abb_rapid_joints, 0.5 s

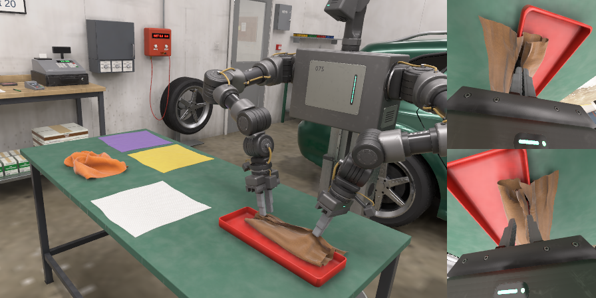R joints 83 6 -106 90 -59 -4 83, 484 20 868, -1 25 -97, -100 1 1, 24. L joints 81 43 -106 117 -52 -23 64, 472 200 871, 22 -26 -94, 97 -1 23, 2. Torso joints 784. Base. Camera 1288 619 1389, -67 -67 -31, -72 69 5
T_ROB_R: MoveAbsJ [83.1,6.0,-106.0,89.7,-58.8,-4.5,82.8], vmax, fine, tool0;
T_ROB_R: g_MoveTo 23.6;
T_ROB_L: MoveAbsJ [80.6,42.8,-106.3,117.2,-52.5,-23.0,63.9], vmax, fine, tool0;
T_ROB_L: g_MoveTo 1.7;
Set_torso [783.8];
Set_base [0.0,0.0,0.0];

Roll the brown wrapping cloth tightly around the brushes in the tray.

T_ROB_R: MoveAbsJ [81.3,1.0,-106.5,77.8,-61.5,6.5,79.1], vmax, fine, tool0;
T_ROB_L: MoveAbsJ [80.1,46.3,-104.4,115.4,-49.0,-15.5,58.8], vmax, fine, tool0;
T_ROB_L: g_MoveTo 0.0;
